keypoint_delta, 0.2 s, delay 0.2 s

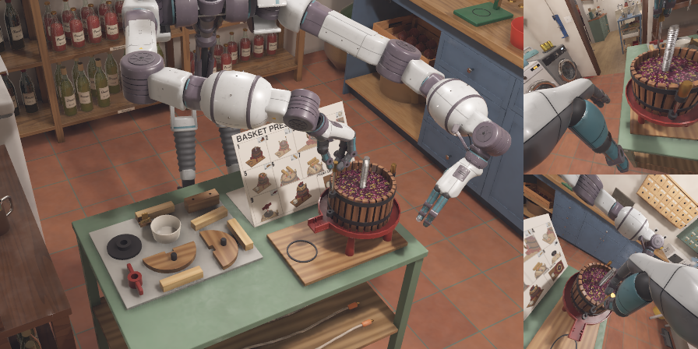R 234 1121 1473, 5 100 1, 91 -5 41, 3, tips 22 47 153, 31 73 154, 6 67 154. L 540 1268 1473, -21 96 18, 58 -3 81, 119, tips 21 14 152, 30 -130 154, 6 -130 154. Base. Camera 1449, 2 62 78, 100 -3 0

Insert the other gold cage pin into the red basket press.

R500519500504499502496500499t502516495i499487495m500496498 L500500500t500500500i500500500m500500500 B500500500
